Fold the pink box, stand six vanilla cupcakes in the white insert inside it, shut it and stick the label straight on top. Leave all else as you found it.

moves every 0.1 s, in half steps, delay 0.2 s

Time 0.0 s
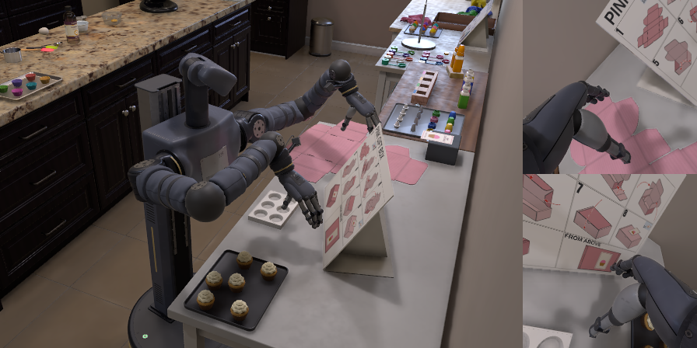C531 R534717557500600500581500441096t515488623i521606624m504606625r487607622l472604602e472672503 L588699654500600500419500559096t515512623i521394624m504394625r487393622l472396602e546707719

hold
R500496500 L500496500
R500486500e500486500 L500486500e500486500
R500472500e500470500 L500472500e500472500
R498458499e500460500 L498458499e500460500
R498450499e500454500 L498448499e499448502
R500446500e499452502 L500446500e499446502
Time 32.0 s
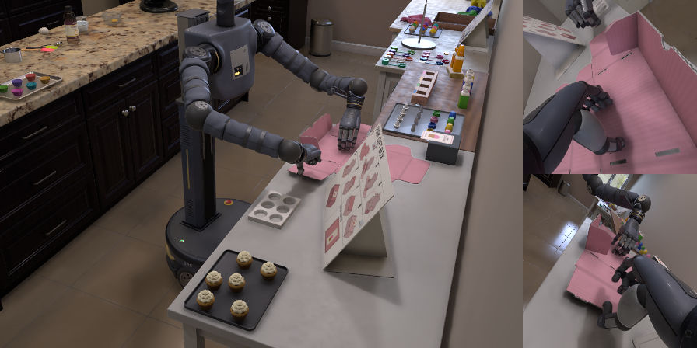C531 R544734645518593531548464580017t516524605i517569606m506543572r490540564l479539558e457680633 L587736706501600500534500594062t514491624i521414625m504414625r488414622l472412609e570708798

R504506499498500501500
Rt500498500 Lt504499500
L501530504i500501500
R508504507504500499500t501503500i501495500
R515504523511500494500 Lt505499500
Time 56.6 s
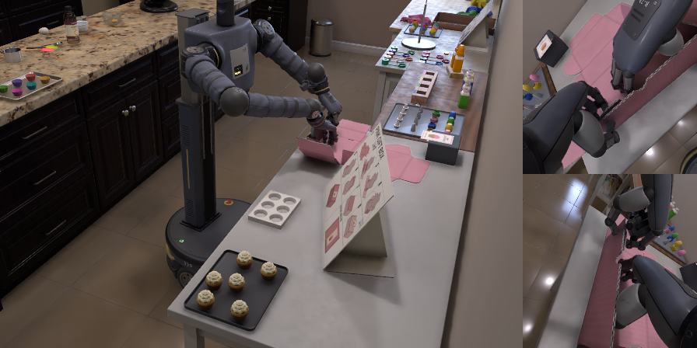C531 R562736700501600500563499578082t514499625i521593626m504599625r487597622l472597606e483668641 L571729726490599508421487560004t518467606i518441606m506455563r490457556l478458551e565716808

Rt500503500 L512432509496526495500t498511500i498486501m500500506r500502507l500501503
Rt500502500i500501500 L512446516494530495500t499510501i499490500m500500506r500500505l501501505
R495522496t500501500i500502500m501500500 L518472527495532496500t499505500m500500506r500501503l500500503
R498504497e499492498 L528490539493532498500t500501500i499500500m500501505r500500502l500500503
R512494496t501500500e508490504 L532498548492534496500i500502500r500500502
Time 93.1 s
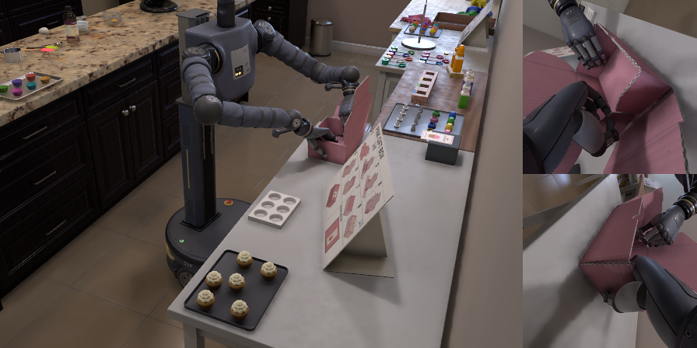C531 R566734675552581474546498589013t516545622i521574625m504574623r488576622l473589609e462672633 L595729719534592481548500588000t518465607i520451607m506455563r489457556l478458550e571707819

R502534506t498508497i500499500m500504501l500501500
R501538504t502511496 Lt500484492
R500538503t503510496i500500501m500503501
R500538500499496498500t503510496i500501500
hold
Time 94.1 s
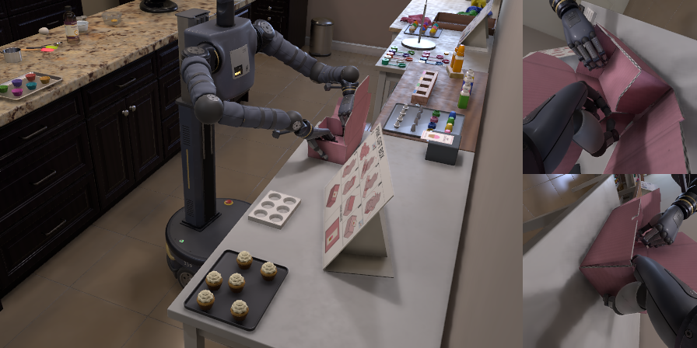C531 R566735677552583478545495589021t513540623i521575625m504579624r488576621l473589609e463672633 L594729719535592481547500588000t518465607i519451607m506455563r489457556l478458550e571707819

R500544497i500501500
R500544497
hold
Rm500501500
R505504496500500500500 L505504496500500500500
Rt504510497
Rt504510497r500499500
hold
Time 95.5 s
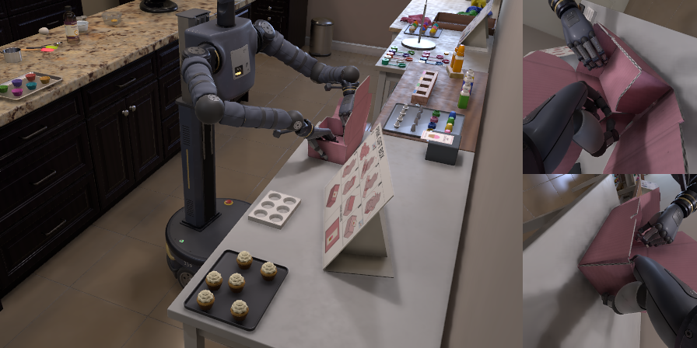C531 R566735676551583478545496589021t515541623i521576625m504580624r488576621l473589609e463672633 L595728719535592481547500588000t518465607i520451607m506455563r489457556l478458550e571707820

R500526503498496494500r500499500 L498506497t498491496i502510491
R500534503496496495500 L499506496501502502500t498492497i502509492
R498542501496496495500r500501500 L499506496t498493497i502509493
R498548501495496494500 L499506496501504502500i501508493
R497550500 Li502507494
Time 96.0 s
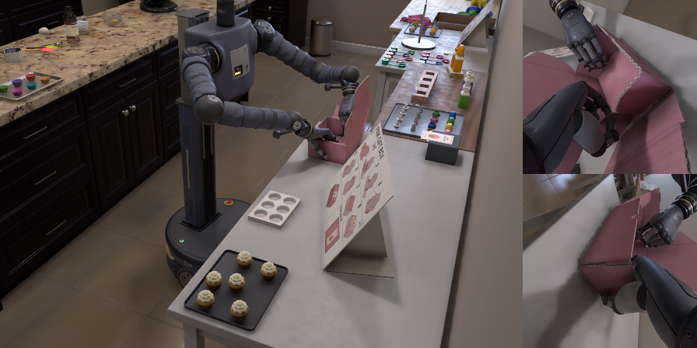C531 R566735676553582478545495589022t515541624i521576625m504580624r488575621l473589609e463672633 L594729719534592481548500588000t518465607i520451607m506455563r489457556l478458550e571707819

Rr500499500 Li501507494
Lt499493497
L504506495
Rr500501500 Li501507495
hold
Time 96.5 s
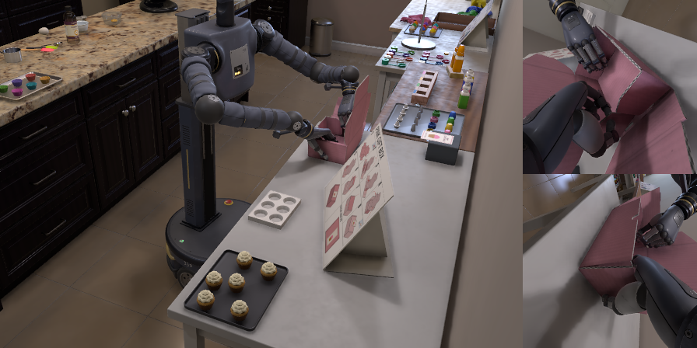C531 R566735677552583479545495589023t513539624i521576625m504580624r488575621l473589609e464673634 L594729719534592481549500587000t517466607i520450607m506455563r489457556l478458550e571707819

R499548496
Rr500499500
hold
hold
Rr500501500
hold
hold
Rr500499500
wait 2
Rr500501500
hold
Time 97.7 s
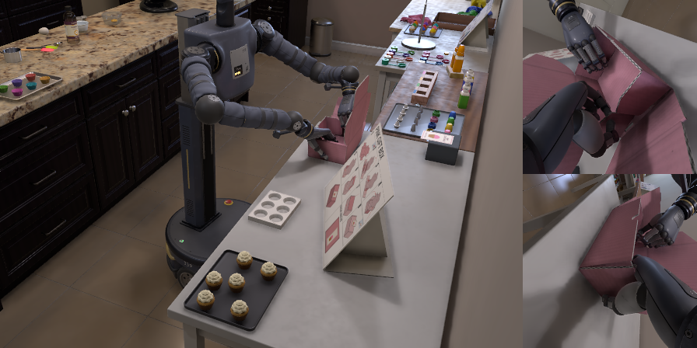C531 R566735677552583479544495589024t513539624i521576625m504580624r488576621l473589609e464673634 L594729719534592481549500587000t517466607i520450607m506455563r489457556l478458550e571707819

hold
Rr500499500
hold
hold
Rr500501500
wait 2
R498536494494496492500t503510497m500499501
R498526494t503502499i500498501m500497501r500499500l500497501
R499516496495494491500t502490501i500497501m500494501r500497500l499492501
R499504496495494491500t502486500i500494500m500490500r500494500l500485500
R500496497t501486500i500495500l499489499
R500490500t500495500i500496500m500497500l500505499
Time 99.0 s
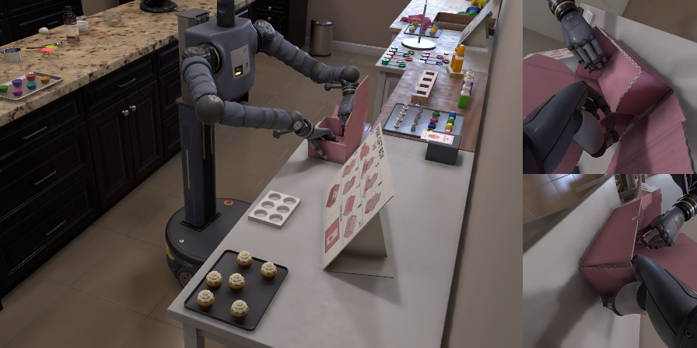C531 R566735677553582479542496590025t515534624i521573626m504576626r488574621l472582611e463672633 L594729719534592481549500587000t517466607i520450607m506455563r489457556l478458550e571707819

R501492502t500502500i500499500r500496500l500501499
Rt501515497i500494499m500498499r500496500l501492499
Rt503526491i499487496m500494497
R500500500t503527490i499486496m500493498
Rt501513496i500494498m500498500
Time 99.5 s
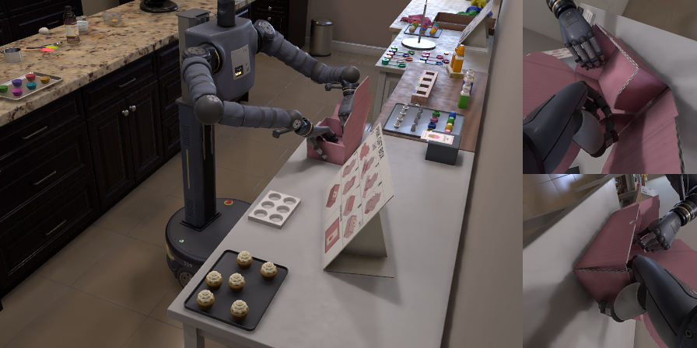C531 R566733677555580478542496591023t515530624i521568625m504569625r488567621l472572609e462672633 L594729719534592481549500587000t517465607i520451607m506455563r489457556l478458550e571707819

Rt500509497i500493498m500499500r500497500l500497500
Rt499505499i500497500m500500501l500498500
Rt499506498i500495499 Lt500493497i501505496
Rt500514495i500492498m500498500
Rt501518493i500490497m500497499
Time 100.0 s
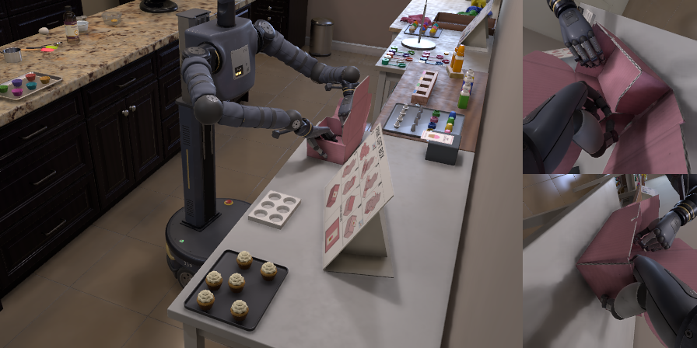C531 R566733677555580478542496591013t516536622i521565625m504565624r488564621l473566609e462672633 L594729719534592481549500587000t517465607i520451607m506455563r489457556l478458550e571707819

Rt502524489i499486495m500495498
Rt502525488
Rt502526488i499484495m500493498r500498500l500497500
Rr500497500l500496500
R501498504t502525488i500486495m500494498r500497500
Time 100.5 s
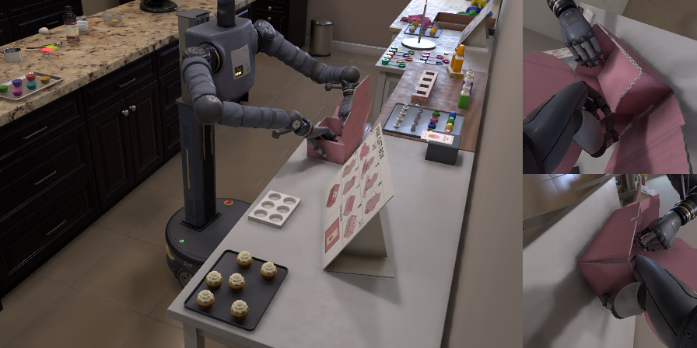C531 R566733677555580478542496591006t516540621i521561624m504562623r488564621l473566609e462672633 L594729719534592481549500587000t517465607i520450607m506455563r489457556l478458550e571707819

R501498504t502526487i499486494m500494498r500497500l500497500
hold
Rt502527487i499486495r500498500l500498500
Rr500496498
Rr500495498
R502500503
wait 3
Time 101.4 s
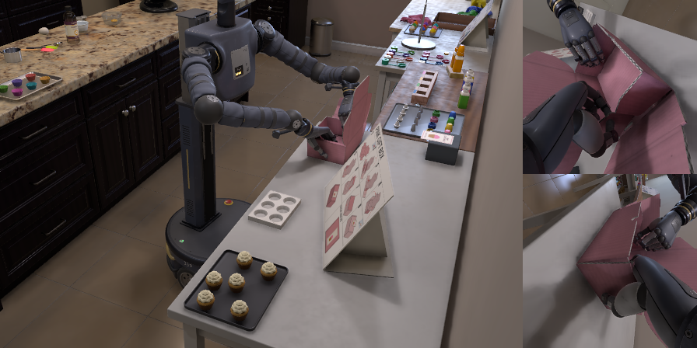C531 R566733677555580478542497591004t516540622i521559624m504559623r487559621l472561609e462672633 L594729719534592481549500587000t517465607i520450607m506455563r489457556l478458550e571707819

R501508504t501522490i499489496m501496498r500497499
R501516504500500497500t500518493i500491497m501497499
R501524504502502499500t499516494i500493497m500498499r501498499e504508502
R501532502500502500500t500514495i500495498m500499500e507506502
R501540502498502501500t503514494e508514504
R501544502t503514495i500496499r500499500
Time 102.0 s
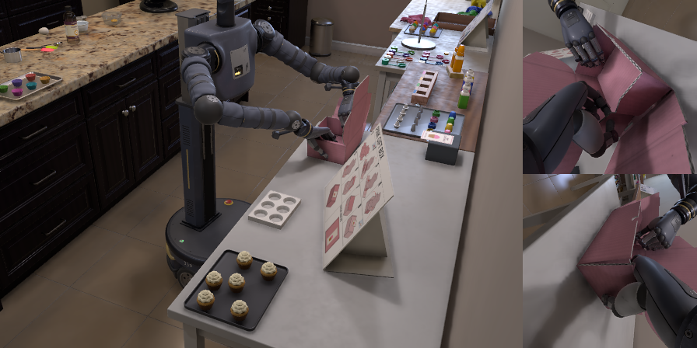C531 R566734677556580477543495590004t514539623i521558624m504559623r488559621l472561609e463672633 L594729719534592481549500587000t517465607i520450607m506455563r489457556l478458550e571707819

R500544500t503513495m500499500
Rt504513496i500497499m499500500
hold
Rt504512496
Ri500498499m501500500
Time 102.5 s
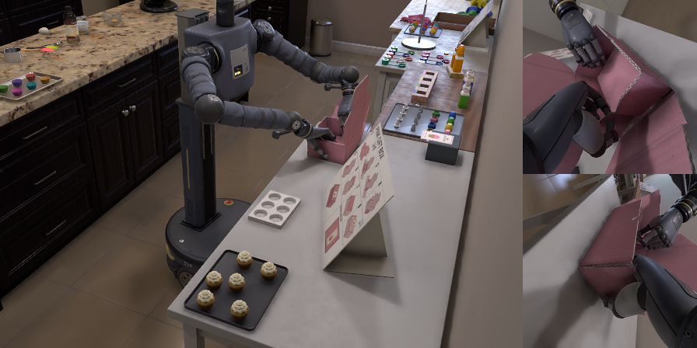C531 R566735678554581478544495590006t512538623i521557624m504559624r488559621l472560609e464672633 L593729719534592481549500587000t517465607i519450607m506455563r489457556l478458550e571707819

R502538496493500498500t505515495i500497499r500499500 L505504496500498500500t501491496i501507496
R503534500482498503500t505516495 L504504495501492502500t501488494i502509494l500500501
R505528504472496509500t505516494m500499500r500498499 L501506494501484504500t501490495i501508495
R507524502476496505500i500496499 L501508494502480506500t499497499i499504498l501500500
L501506494502480506500t500501500i500499500l500500499
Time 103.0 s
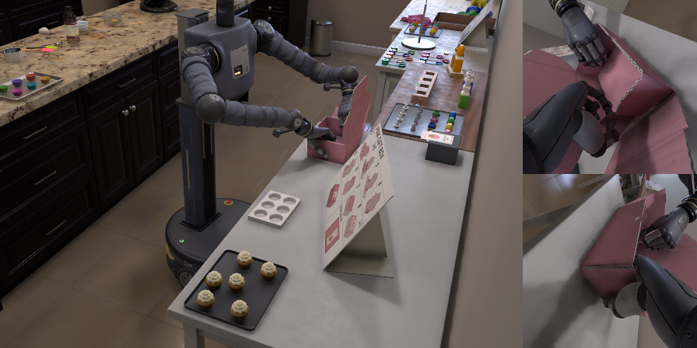C531 R566735678550582471543506590006t511537623i521557624m504559624r488558621l472560609e467671634 L593729719534593484543500590000t517465607i520450607m506455563r489457556l478458551e571708819

Rt505517494 L501504494502488503500t500502500i500498500
L502504493t500501500i500499500
R502520499497500500500 L505502494500498500500t500501500i500499500
L505500494t500505500i499494500m500500501r500500501l501500501
L504500495t501510501i499488500m500501505r500501502l501501503
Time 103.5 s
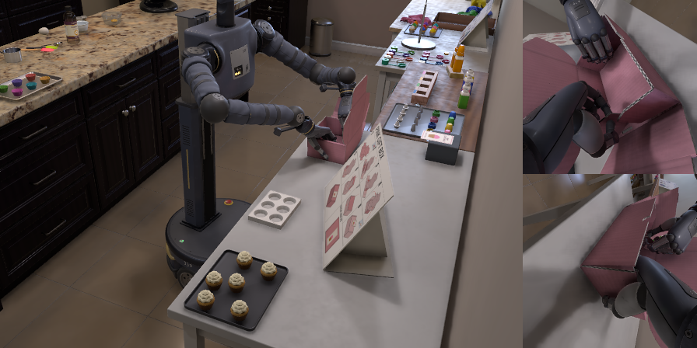C531 R566735678550580468543509590005t512537623i521557624m504558624r488557620l472560609e467671634 L593729718533594488534500594000t517467607i519449607m506455563r489457556l477458550e571708817

L504496495t501504500i499492500m500502507r500502506
L503478498t500504500i499492501m500501507r500501504l500501504
L503458500t500503499i499493500m500500506l501503504
L502444503502502506500t499504499r500500502l501502504
L500436510501502512500t499501500i499497500m500500503l501501503
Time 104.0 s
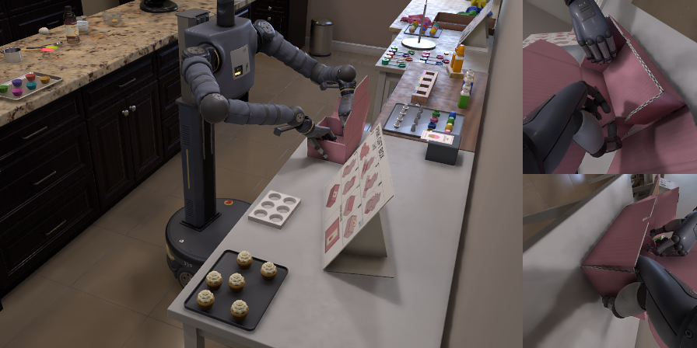C531 R566735678550580468543509590005t512537623i521557624m504559624r488557620l472560609e467671634 L593726717533594488534500594013t517475607i518437608m506457570r490459561l478460554e571708816

L491432525503502520500t500498500r500500502
L485434537504502525500t501496500m500500501r500500502l501500502
L491458527503502518500
L497486510r500500502
hold
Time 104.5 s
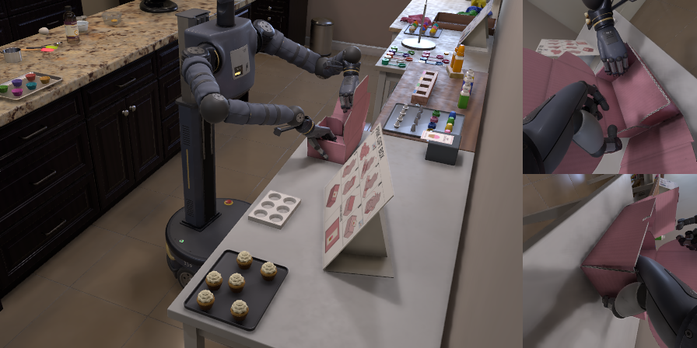C531 R566735678550580468543509590005t512537623i521557624m504559624r488557620l472560609e467671634 L589708723519598489536503593015t517474606i517432608m506457574r490459564l479461559e576699816

hold
Lr500501501
hold
hold
L502502499
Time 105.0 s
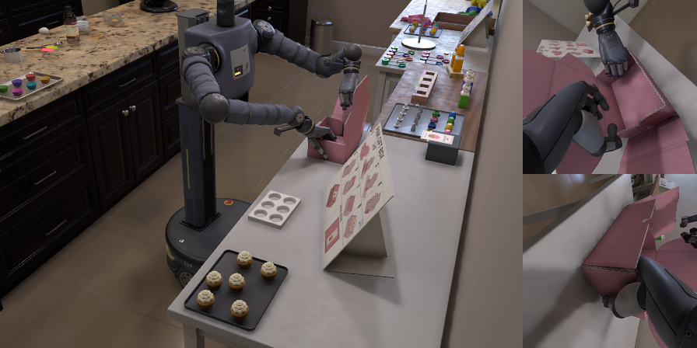C531 R566735678550580468543509590005t512537623i521557624m504559624r488557620l472560609e467671634 L589708723518598490536503593014t518473606i517432608m506457574r490460566l479461559e576699816

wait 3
Lt500501501i500499502m500500501
Lt500507509i499492511m499499512r500501505l500500502
Lt500519517i500477517m498489532r500499525l501503512
Lt500529516i501471514m498460547r498473550l499490538
Lt499529508i504476505m498441537r497446549l493458547
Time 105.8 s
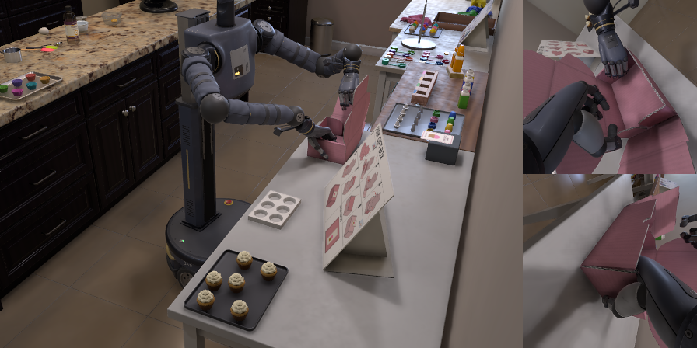C531 R566735678550580467543509590005t512537623i521557624m504559624r488557620l472560609e467671634 L589708723518598490536503593017t518475609i517429612m506457577r490460567l479461560e576699816

Lt498520500i504489500m500449517r498437527l491437529
Lt498510498i503494498m501477501l494446504
Lm500491499r501484498l500477495
Lr500494499l501492497
Ll500495497
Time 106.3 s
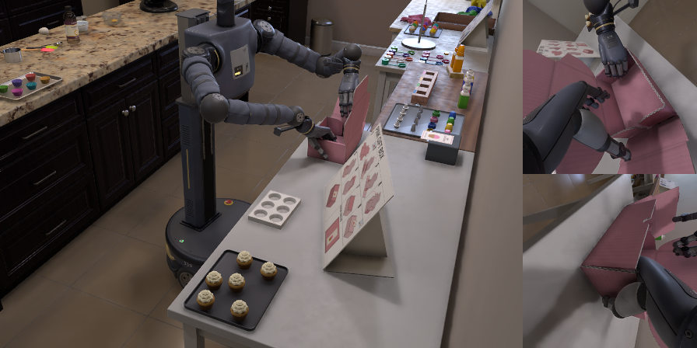C531 R566735678550580468543509590005t512537623i521557624m504559624r488557620l472560609e467671634 L589708723518598490536503593096t516511624i520398625m504397626r487399623l471406607e576699816

L512490516498500507500t500496501i500506501m500505500r500504500l499499500
L530466545494502512500m500505500r500505500
L544462570491502515500t500494501i500507501m500505500
L548476582487502513500t499495500m500505500r500504500l501503501
L547496587483502511500t499494501i500504501m500501500r500506500l501505502
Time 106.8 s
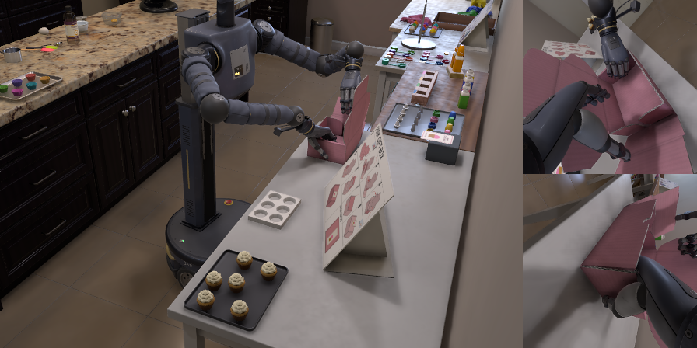C531 R566735678550580468543509590005t512537623i521557624m504559624r488557620l472560609e467671634 L592703730513598487536508593094t516508624i521400625m504399625r488399622l472399604e576697822

L548506589480500507500t500497500i500503500m500503500r500502500l500501501
L547514590479500506500t500495500i500505500m500505500r500505500l500504502
L547518587479500506500r500504500
L543534578478502504500t500496500i500504500m500505500r500505500l500505502
L536556563475502504500t500499500i500501500m500501500r500503500
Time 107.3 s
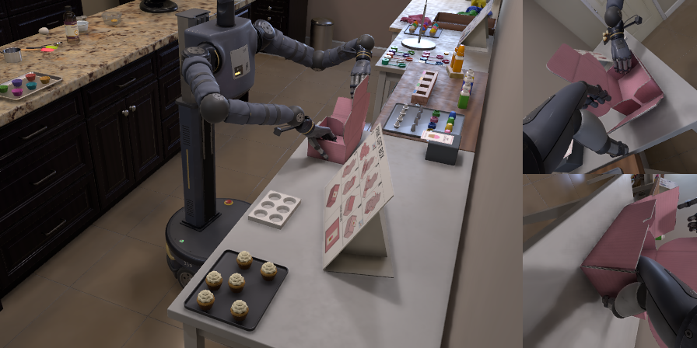C531 R566735678550580468543509590005t512537623i521557624m504559624r488557620l472560609e467671634 L604703753505595470536527589080t515500625i521407625m504405625r488405622l472404606e568700842

L522574536476500505500t500492500i500504500m500502500
L504580502480500507500t500497500i500501500m500501500
L495564484488500504500t500490500i500505500m500504500
L496532485t500503500i500499500m500502500l501502501
L501508494500500500500
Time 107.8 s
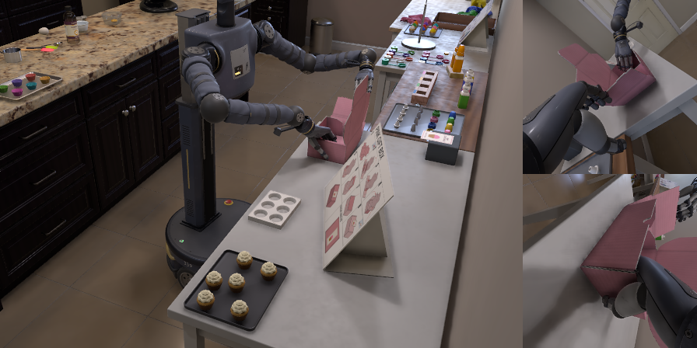C531 R566735678550580468543509590005t512537623i521557624m504559624r488557620l472560609e467671634 L608718762500587450535546581070t515494625i520411625m504408625r488409622l472407608e558710847

Ll501500500
Ll500499500
L503502498
L502502496
L495494484
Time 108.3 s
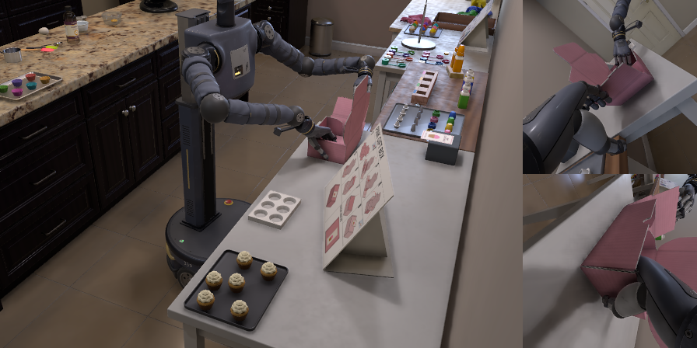C531 R566735678551580468543509590005t512537623i521557624m504559624r488557620l472560609e467671634 L608720761501586450535547581072t515497625i521410625m504410625r488409622l473408608e558710847

L487486467498500501500t500498500i500501500m500502500r500502500l500502501
L481482456t500493500i500503500
L479482450497498502500t500498500i500501500r500502500
L476478440494498502500t500492500i500505500m500503500
L472480431492500503500t500501500i501500500m500501500r500503500l500502500
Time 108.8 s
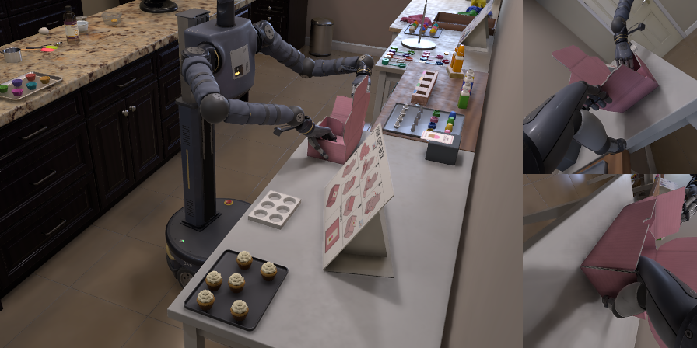C531 R566735678551580468543509590005t512538623i521557624m504559624r488557620l472560609e467671634 L604717754500586449535548581066t515493625i521412625m504412625r488410622l473409609e559711845

L473488435494500502500t500494500i500503500m500502500
L476498443494498502500t501487499i500507500m500504500r500505500l500504500
L478502449493498500500t501476497i500513499m500507499
L478506449494498499500t502473494i500516498m500510498r500502500
L474518440496498498500t499512500i500496500m500499500
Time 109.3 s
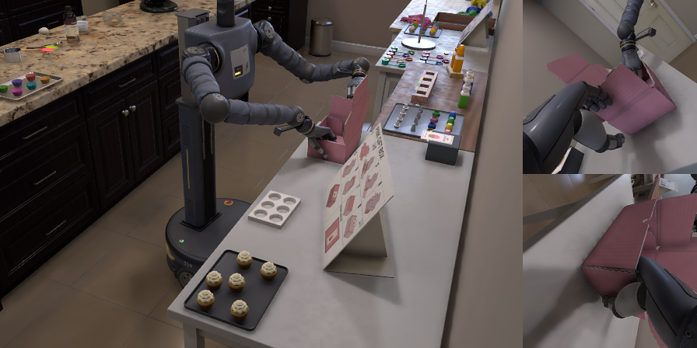C531 R566735678550580468543509590005t512537623i521557624m504559624r488557620l472560609e467671634 L596713737499582443533554578044t516478624i521421625m504418625r488416622l473414609e560715836

L472528434498496494500t499518502i500493501m500498501r500503500l500502500
L478528449504498489500t499519503i500491501m500496502r500502500
L486522468510500487500i501491501l500501500
L493518480513500485500i501493500
L495516486513500485500t500499500i501497500m500502499r500502500l500501500
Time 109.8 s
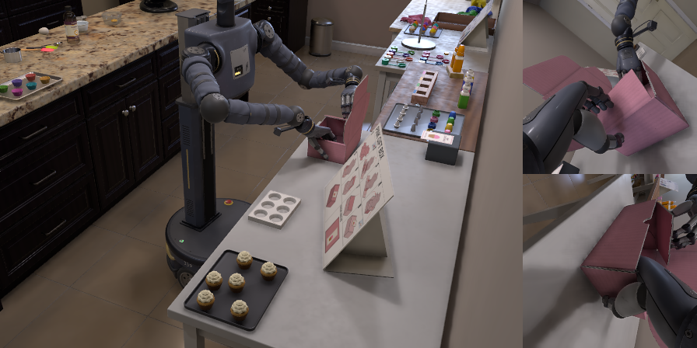C531 R566735678551580468543509590005t512537623i521557624m504559624r488557620l472560609e467671634 L590717724505583444534551579052t515486624i521421625m504418626r488418622l473416609e559719830

L500514493515498483500t500499500
L499514496517496482500t500497500i500503501m500504500r500503500l500503500
L500514497515496481500i500505500
L502514499515496481500t500495500m500505500r500505500l500505500
L500518500520492480500m500505500r500505500l500505500
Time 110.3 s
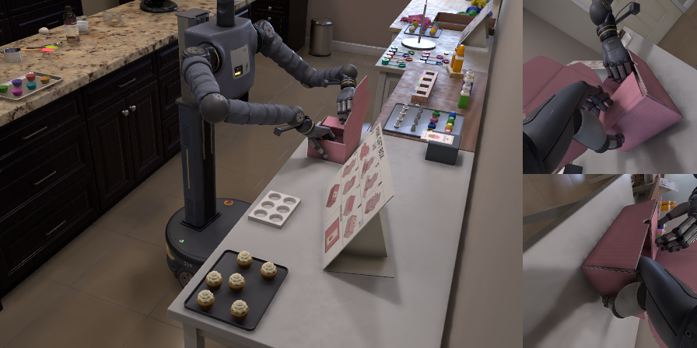C531 R566735678551580468543509590005t512538623i521557624m504559624r488557620l472560609e467671634 L589721722521587456540533586050t515485624i521417626m504422626r488421622l473419609e562716829

L496522501521486479500t500496500i500505500m500505500r500505500l500505500
L496522501519486478500t500496500i499500500m500505500r500505500l500505500
L498522501515490481500t500496500i500499500m500501500r500505500l500505500
L500522500513494485500t500496500m500499500r500505500l500505500
L500522500510496490500t500496500r500505500l500505500
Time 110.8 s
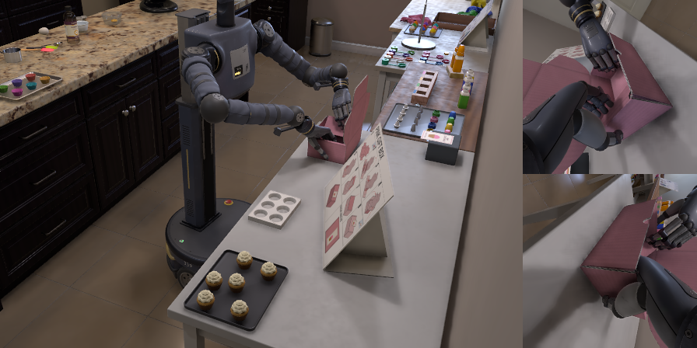C531 R566735678551580468543509590005t512538623i521557624m504559624r488557620l472560609e467671634 L589725723542587474535511593040t515479625i521420625m504427625r488429622l473427609e563715828

L503520500505498491500t499496500r500505500l500505500
L504520502504498492500t499496500r500505500l500505500
L504520502501500494500t500495500r500505500l500505500
L504520502498500497500t500495500r500501500l500505500
L505520504498502497500t500500499r500497500l500502500
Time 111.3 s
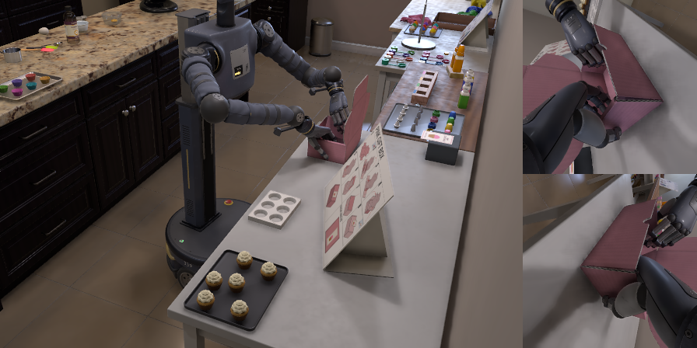C531 R566735678551580468543509590005t512538623i521557624m504559624r488557620l472560609e467671634 L589728724550584479534504594036t515474625i521419625m504425626r488434622l472434609e562716828

L506520505499502496500t501488496i500507499m500504499r500493500l500490500
L509520505500506497500t503475491i500515498m501508498
L511516504500508500500t504467486i499519497m501511497
L511514501500510500500t504473488r500500499
L510514500502510499500t504475489i499514497m500511497r500506498l500501500
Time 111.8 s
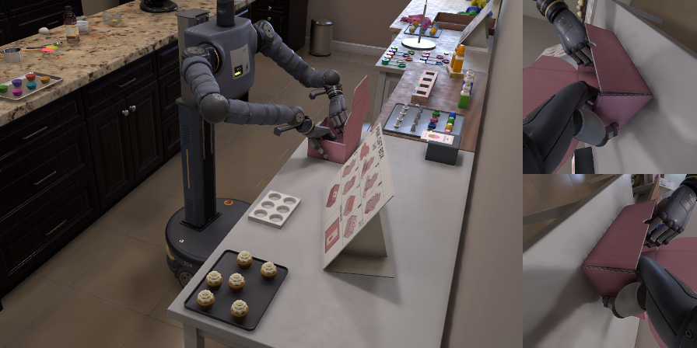C531 R566735678550580467543510590005t512537623i521557624m504559624r488557620l472560609e467671634 L590732725553581475538504593019t515462621i521428624m504429624r487428622l472427609e560717832

L509514498l500502500
L510514497501502502500
Li500516496
hold
hold
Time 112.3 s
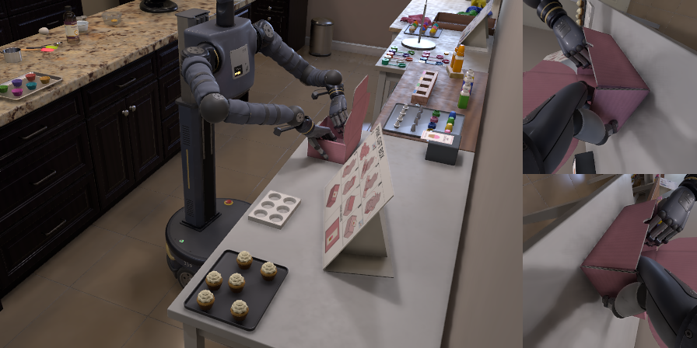C531 R566735678551580467543510590005t512538623i521557624m504559624r488557620l472560609e468672635 L590732726552581472542504591018t515461621i520427625m504429625r487432621l472429609e561716833

L508514497
hold
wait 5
L508514494
L507512492501500504500t503477490m501511497r501503500
L505510491499498506500
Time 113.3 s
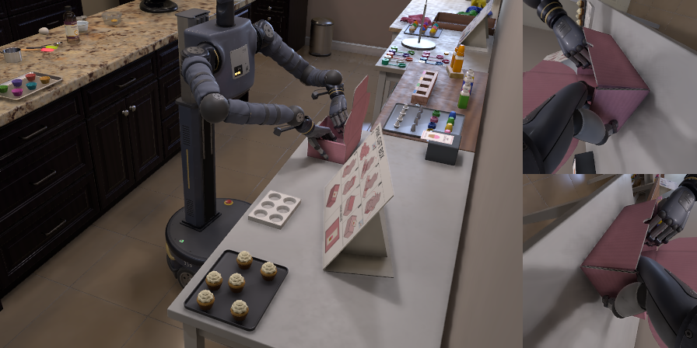C531 R566735678551580467543509590005t512538623i521557624m504559624r488557620l472560609e468672634 L590732726552580472542504591018t515461621i520428624m504430625r487432621l472429609e561716833

L504508489499498506500
L503508490499498506500i500513497r500501500
L503506490t502482493i500508498m500507498
L501504489498500504500t501494498i500502500m500502500
L500502487496500505500t500501500i500499500m500499500r500499500
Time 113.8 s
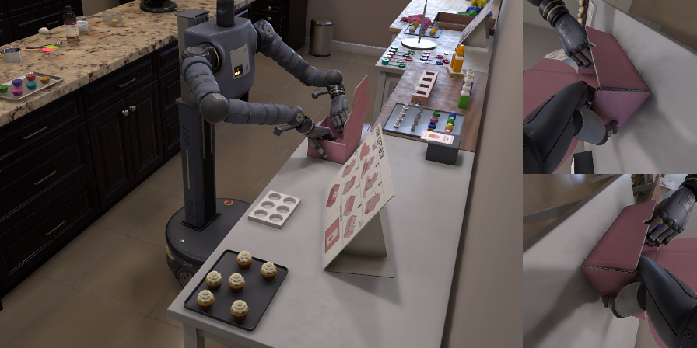C531 R566735678550580467543510590005t512537623i521557624m504559624r488557620l472560609e467672634 L590732725551582473541505591016t515462622i521431624m504432624r488433621l472429609e561716832

L499500488496498505500t500501500i500497500m500497500r500498500l500498500
L500498490496498505500t500497499i500498500m500499500r500499500l500499500
L501496492t500497499i500498500m500498500r500499500l500498500
L502494493498500504500t500499499i500496500m500496500r500496500l500496500
L501492494496500505500t500511500i500490501m500491500r500492500l500493500
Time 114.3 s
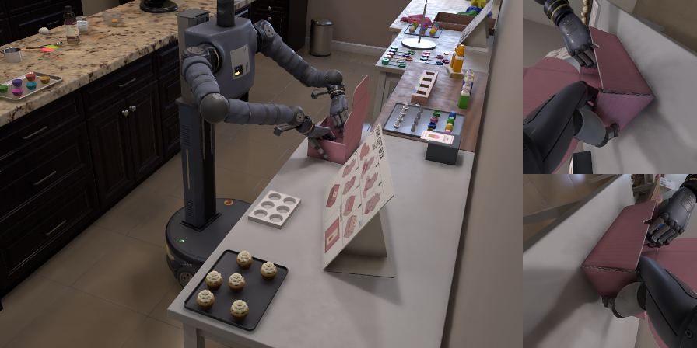C531 R566735678550580467543510590005t512537623i521557624m504559624r488557620l472560609e467671634 L589731724549583472539508592024t515468623i521428624m504430625r488432621l472428609e561716831

L501492494496498505500t500511500m500493500r500495500l500497500
L500494497498498504500t500517500i500488500m500493500r500493500l500495500
L502496499t500510501i500491500m500497501r500495500
L502496499498500504500t500508501i500490500m500497501r500493500l501495500
L503494498498498504500t500505501m500496500r500493500l501496500
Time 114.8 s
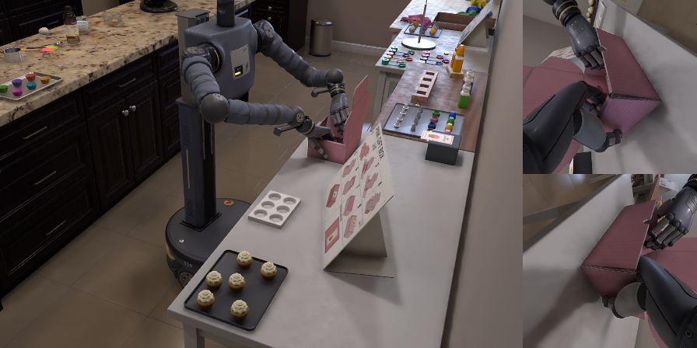C531 R566735678550580467543509590005t512538623i521557624m504559624r488557620l472560609e467671634 L589729723546584471538512592052t515484624i521414625m504420625r488423621l472420609e561716831

L503494498498498504500t500503500i500502500l501496500
L502492499498500504500t500504500m500495500r500495500l500495500
L504490502493500510500i500506500
L506486505488502517500t500504500i500503500m500496500r500496500l500496500
L506484508485502519500m500498500
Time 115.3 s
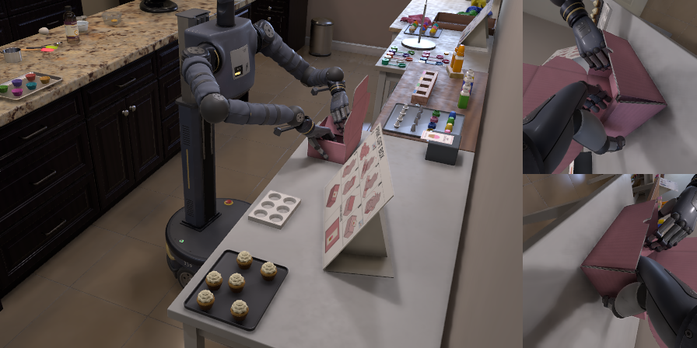C531 R566735678551580468543509590005t512538623i521557624m504559624r488557620l472560609e467671634 L588727723544584469537514592064t515491624i521409625m504415625r488415621l473414609e562716831

L505482506485504519500t500499500i500501500m500501500r500502500l500502500
L505486506485504519500t500492500i500504500m500503500r500506500l500505500
L506490505485502519500t500491500l500503500
L505494504t500501500i500501500m500501500r500499500l499496499
hold
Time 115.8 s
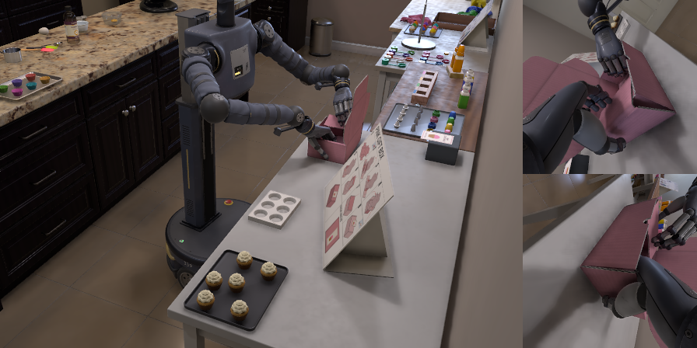C531 R566735678551580468543509590005t512538623i521557624m504559624r488557620l472560609e467671634 L588722724529586457535532588064t515492624i521413625m504413625r488415621l473416610e560715834

L503502498500500500500t500505500
Lt500502500
Lt501500500i500501500r500502500l500500499
L500506497506500495500t501492500i500504500m500502500l500501499
L499510496513500490500t501483499i500509500m500505499r500504500l500503499
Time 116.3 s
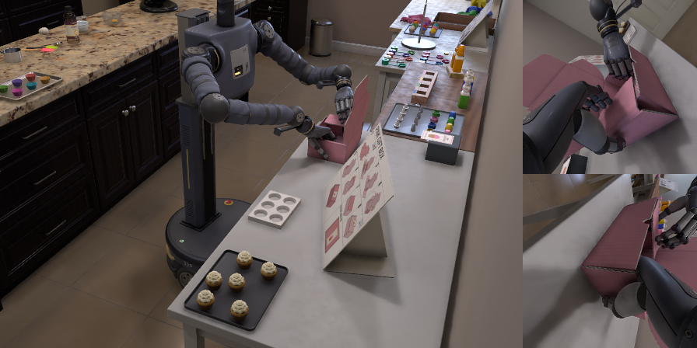C531 R566735678551580468543509590005t512538623i521557624m504559624r488557620l472560609e467671634 L589721725525585454534537586064t515492624i521414625m504414625r488414621l472413610e560716835

L499512496516498488500t501472496i500515499m500508499
L500514497519498488500t502465492i500520498m500509499r500504500l500503499
L501514494518498491500t502469492m500506499
L502510493517498492500t501487496m500507499r500503500l500502500
L498510491515500493500t500503501i500497500m500499500r500499500l500499500
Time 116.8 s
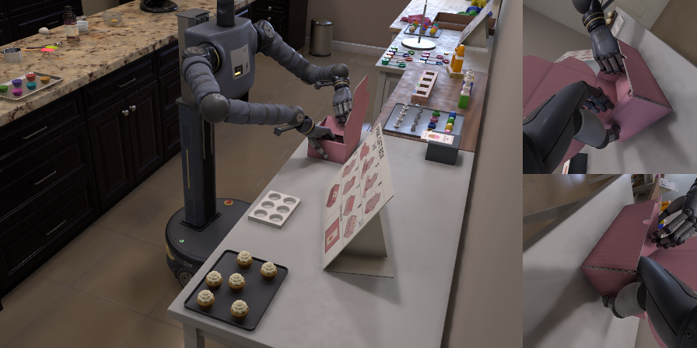C531 R566735678551580468543509590005t512538623i521557624m504559624r488557620l472560609e467672634 L588723725533587465535523591027t516467622i521428624m504423624r488419621l473418609e562714833

L498510491515500493500t500507503i500494501m500498501r500501500l500501500
L500514493511500491500t500507502i500494501m500498501r500502500l500503500
L502514493505498491500t500507502m500503501r500504500l500503500
L503514498503498490500r500505500l500504500
L503512498503498490500t500499500i500502500m500499500r500507500l500506500
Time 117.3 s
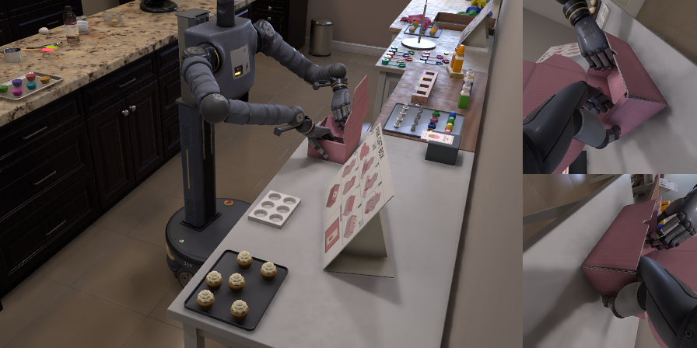C531 R566735678551580468543509590005t512538623i521557624m504559624r488557620l472560609e467672634 L588725724540588475536510593034t515473624i520424625m504424625r488421621l473420609e565713829

L505514496505498491500t501493499i500504500m500499500
L505516496505498491500
L504516499501498492500t501494499m500501500
L503518500497500492500t500494499i500504500m500502500r500502500l500502500
L504518502495500494500t500494499
